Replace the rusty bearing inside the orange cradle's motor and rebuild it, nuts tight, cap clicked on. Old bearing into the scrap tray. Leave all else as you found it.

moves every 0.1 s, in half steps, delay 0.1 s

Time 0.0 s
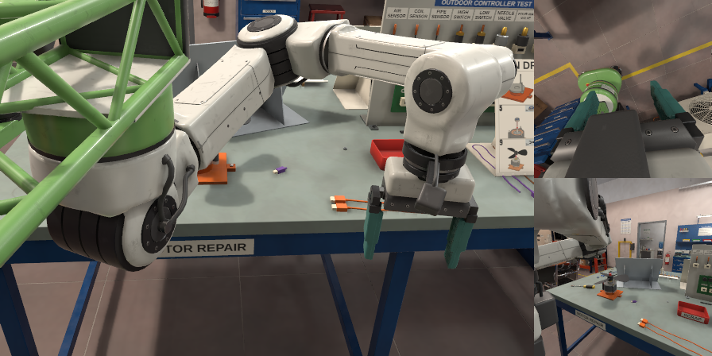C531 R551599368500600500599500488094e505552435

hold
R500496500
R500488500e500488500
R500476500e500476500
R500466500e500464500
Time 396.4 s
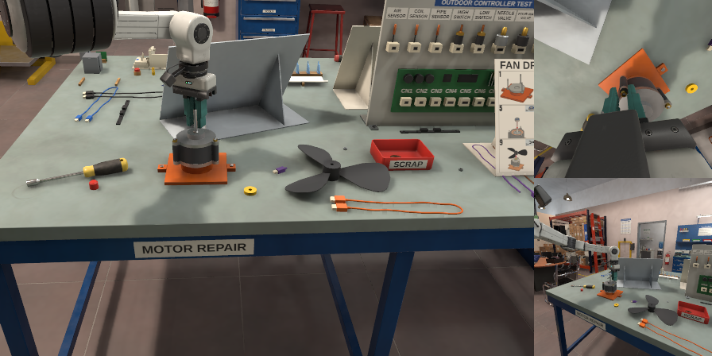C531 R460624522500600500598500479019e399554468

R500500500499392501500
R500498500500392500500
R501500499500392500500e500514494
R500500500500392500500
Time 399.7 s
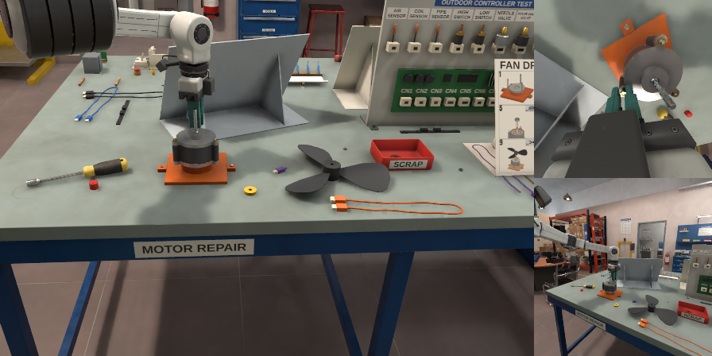C531 R460625522500600500479500402019e399549469

R501498499500494500500
R501498499500456500500
R501500499500416500500e503506500
R500500500500396500500
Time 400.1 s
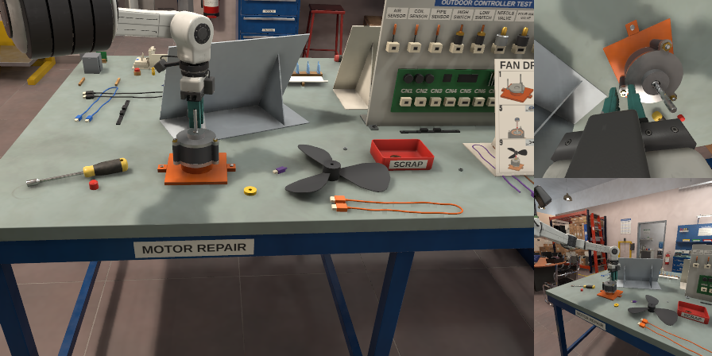C531 R460624522500600500509500400019e399549469

R500500500500394500500e501508499
R500500500500392500500
R500498500500392500500e501510499
R499500499500392500500
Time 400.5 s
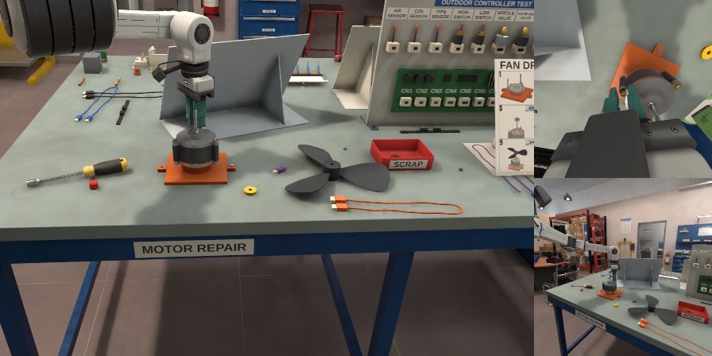C531 R460624522500600500577500436019e399551469

R499500499500394500500e501510499
R500500500500394500500
R500498500500392500500e501508499
R500500500500392500500
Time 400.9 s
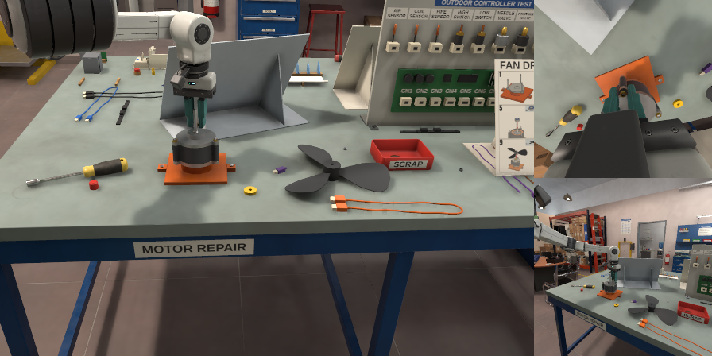C531 R460625522500600500600500509019e399554468

R500498500500392500500
R501500499499392499500e502514496
R500500500500392500500
R500500500500394500500
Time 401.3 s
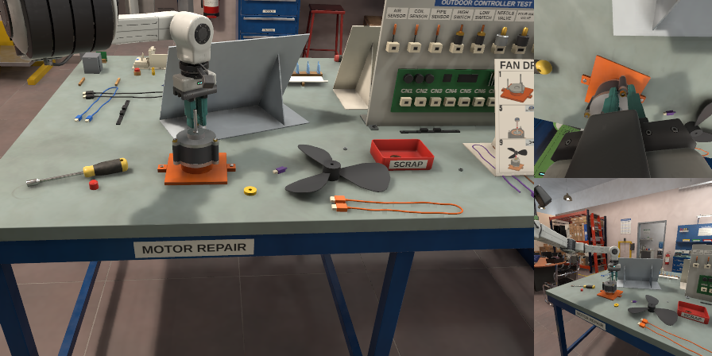C531 R460624522500600500564500577019e399557467

R501500499500400500500e500514494
R500498500500436500500
R499498499500476500500
hold
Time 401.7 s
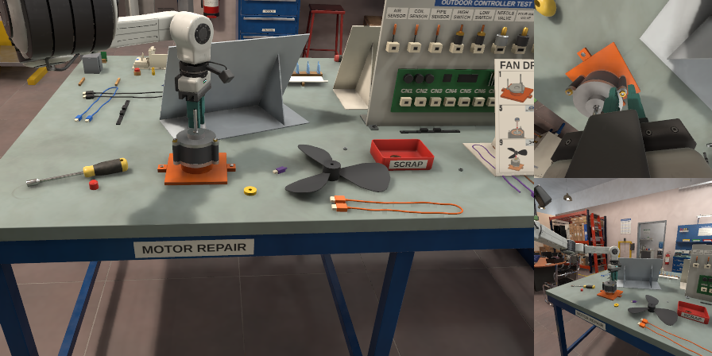C531 R460624522500600500521500598019e400559466

hold
R500500500500500500481
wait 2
R501498499500508500500
R501498499500544500500
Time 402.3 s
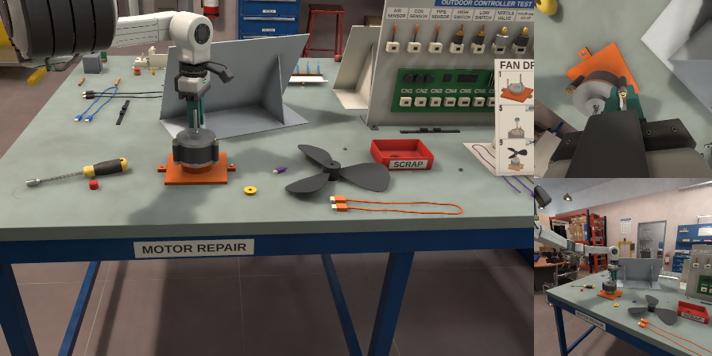C531 R460624522500600500523500597010e399559466

R501498501500584500500
R501498501500604500500e500484506
R501498501500608500500
R501498501500608500500e497478506
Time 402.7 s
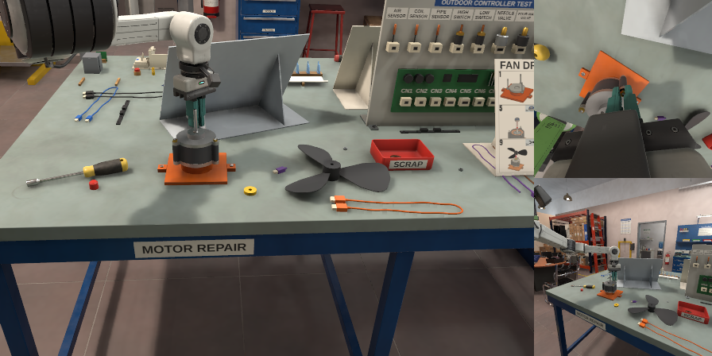C531 R460625522500600500579500561009e399556467

R500498500501608499500
R500498500501608499500
R500498500500608500500e500484506
R501498501500606500500
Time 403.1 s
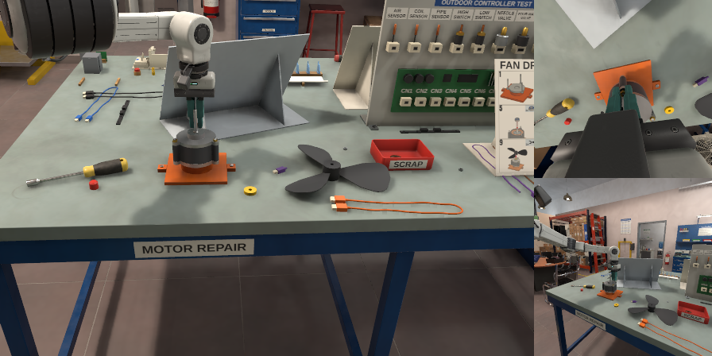C531 R460625522500600500599500486009e399553468

R500498500500606500500
R500498500501608499500e498484504
R500498500501608499500
R500498500500608500500
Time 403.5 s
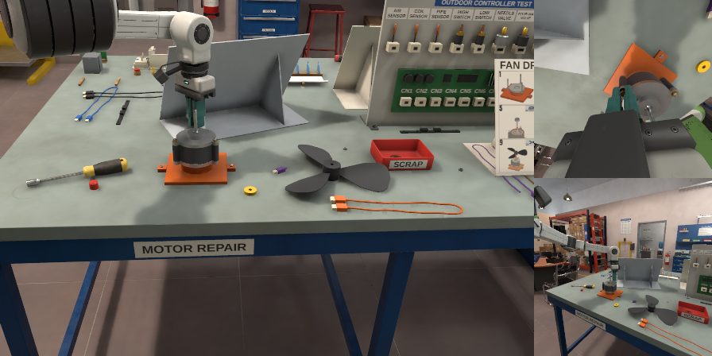C531 R460625522500600500568499427009e399551469

R500498500500608500500e500488503
R500500500501608499500
R500500500501600499510
R500500500500564500500
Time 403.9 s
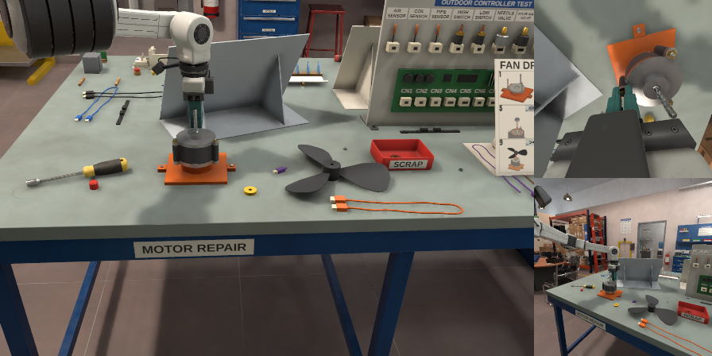C531 R460625522500600499488500401009e399549469

R500498500501524501500
hold
hold
R500500500
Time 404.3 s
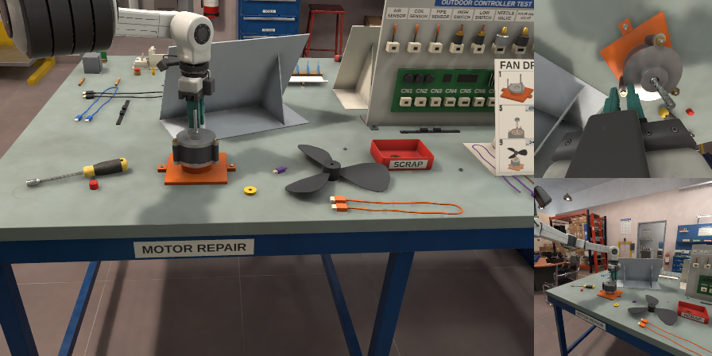C531 R460624522500600500478500403019e399549469

R500500500500492500500
R500500500500456500500e501498501
R500500500500418500500
R500500500500398500500
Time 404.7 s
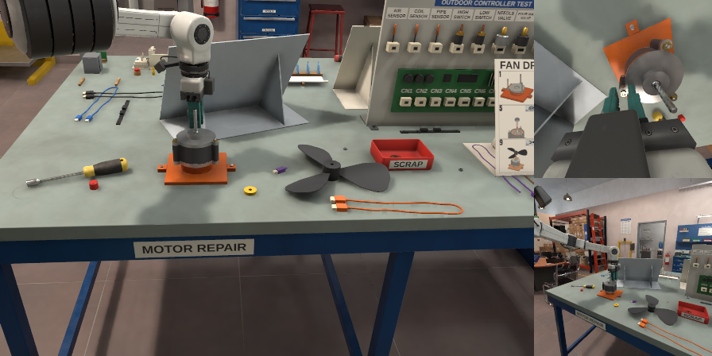C531 R460625522500600500508500400019e399549469

R500500500500392500500e500508497
R500498500500392500500
R500498500500392500500
R501500499500392500500e500510497
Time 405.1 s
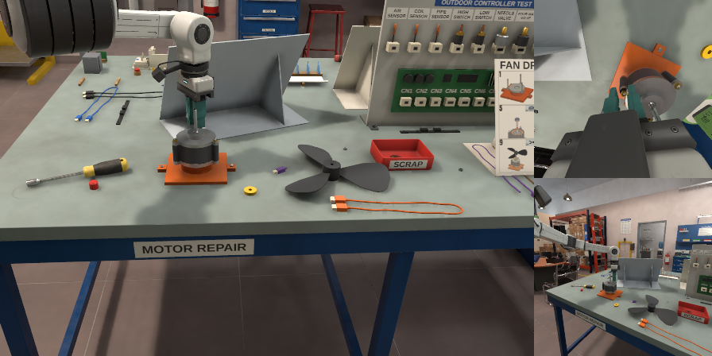C531 R460624522500600500576500435019e399552468

R501500499500394500500
R500498500500394500500
R499500499499392499500e500512497
R499500499500392500500
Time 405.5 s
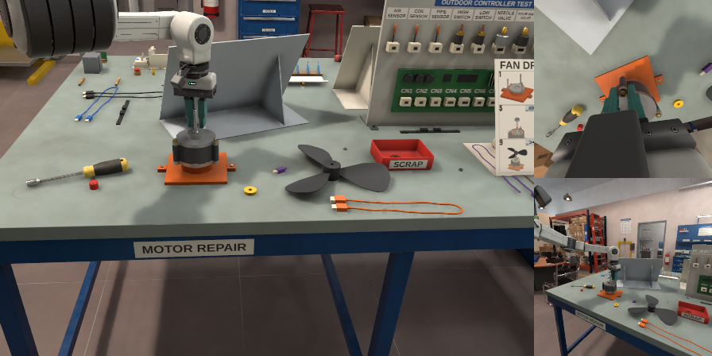C531 R460625522500600500600500508019e399554468

R500498500500392500500
R501498499500392500500e503514497
R500500500500394500500
R500500500500394500500e503512497
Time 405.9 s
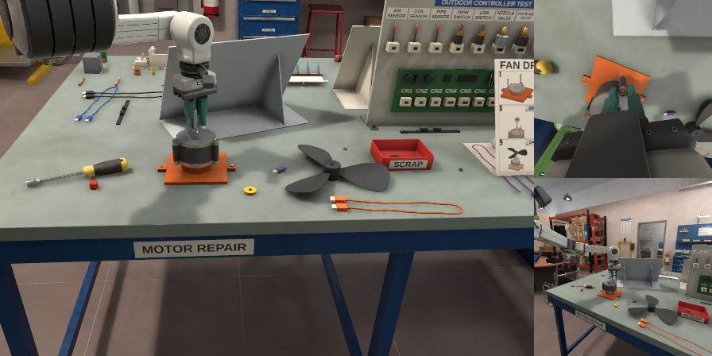C531 R460624522500600500572500570019e399556467

R500500500500400500500
R500498500500436500500
R501500499500476500500
R500500500500496500500
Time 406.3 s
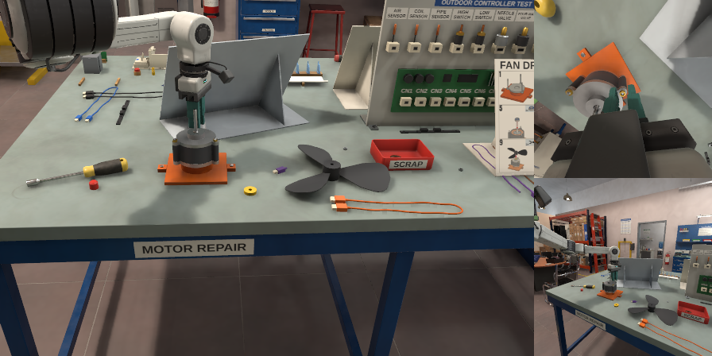C531 R460625522500600500523500597019e400559466

hold
R499498499500500500481
hold
hold
hold
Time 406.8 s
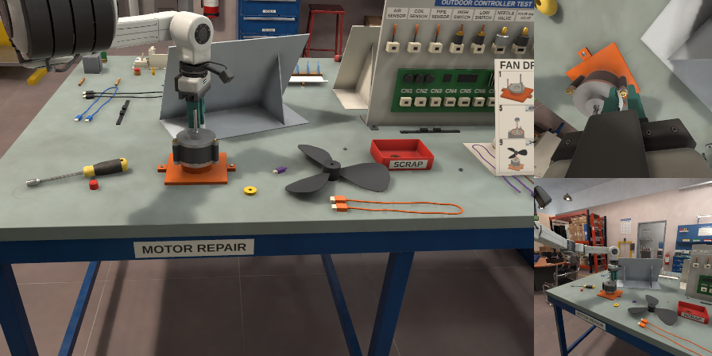C531 R460624522500600500522500598012e400559466

R500498500500508500500
R501498501500544500500
R501498501500584500500e500482506
R501498501500604500500
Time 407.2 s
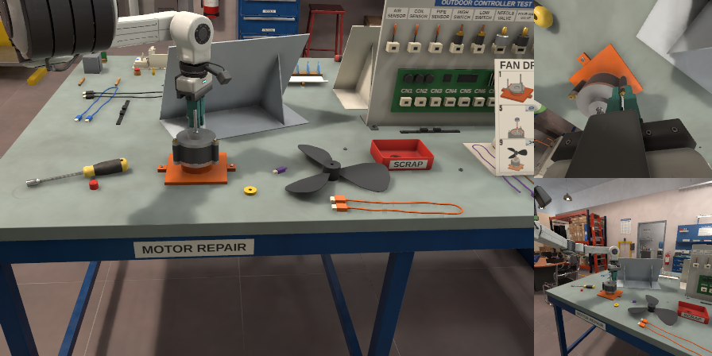C531 R460624522500600500542500591009e400559466

R500498500500608500500
R500498500501608499500e497484506
R500498500501608499500
R500498500500606500500e501484507
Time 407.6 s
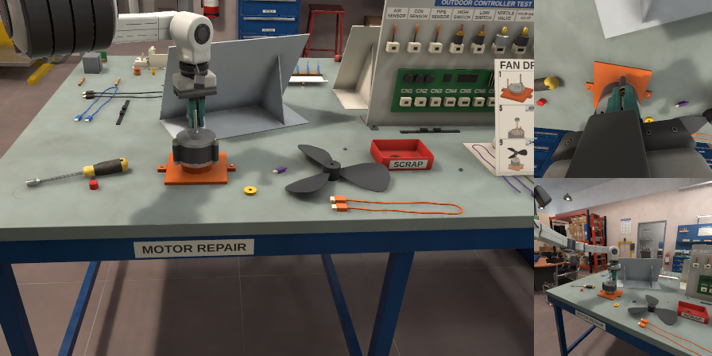C531 R460625522500600500597500525009e399555467

R500498500500606500500
R500500500500608500500e500482506
R500500500500608500500
R500500500500608500500
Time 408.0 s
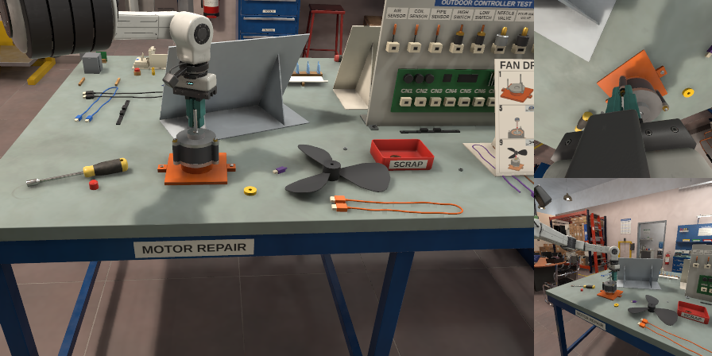C531 R460625522500600500591500458009e399552468

R500500500500606500500e500488503
R500500500501606499500
R500500500501608499500
R500500500501608499500e501490504
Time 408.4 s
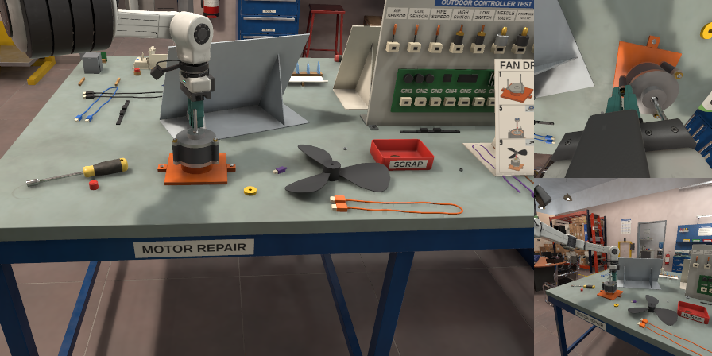C531 R460625522500600499535499406009e399550469

R500500500500600500510
R500500500501564501500
hold
R500500500501504499500
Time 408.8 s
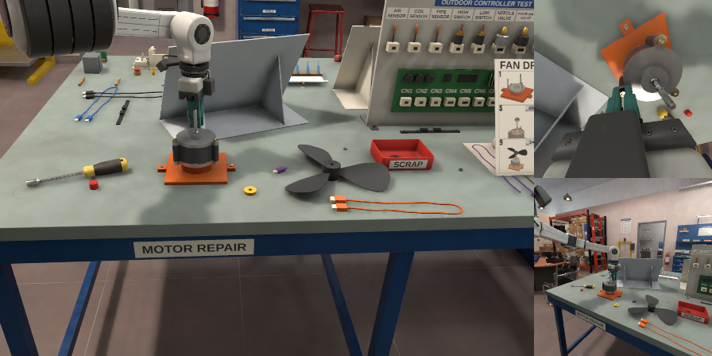C531 R460625522500600500478500402009e399548470

hold
R500498500
R500498500500492500500
R500498500499456501500
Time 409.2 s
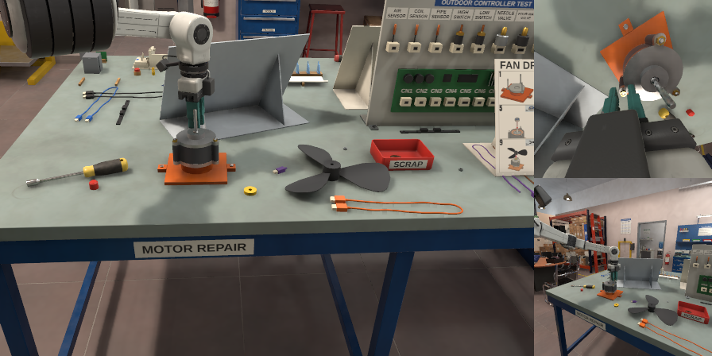C531 R460625522500600500480500402019e399549469

R500500500499416501500e503504500
R501500499500396500500
R500500500500394500500e497504497
R500500500500394500500
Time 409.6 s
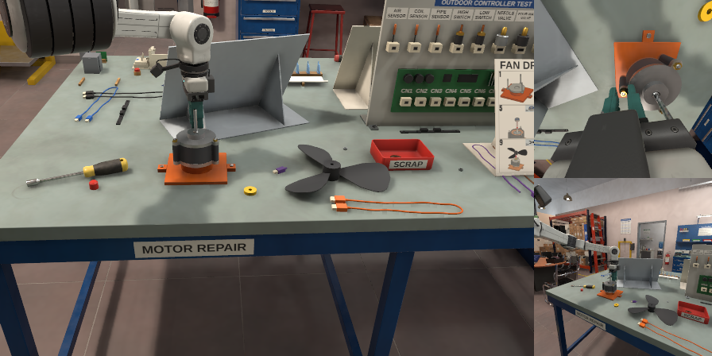C531 R460625522500600500546499411019e399550469

R500498500500392500500
R501498499500392500500e500512497
R500500500499392501500
R500500500499394501500
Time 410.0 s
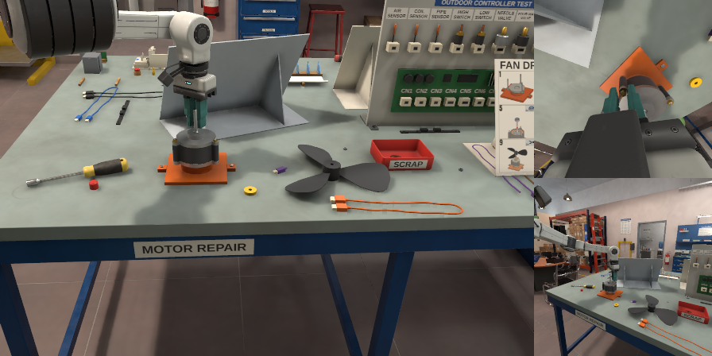C531 R460625522500600500595500470019e399552468

R500500500500394500500e499508496
R500498500500392500500
R500498500500392500500
R500500500500392500500e502516496
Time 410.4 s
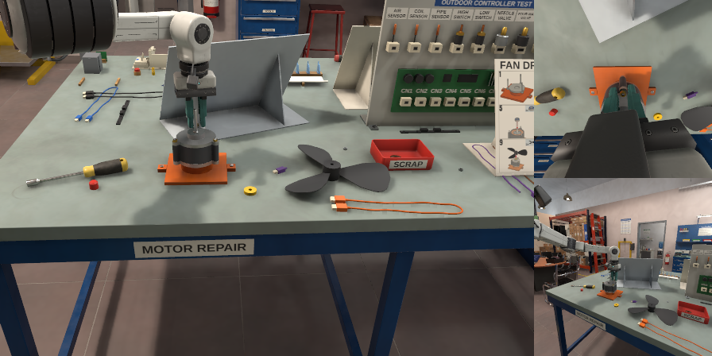C531 R460625522500600500589500546019e399555467

R499500499500392500500
R500500500500392500500e502514496
R501500499500400500500
R500498500500438500500
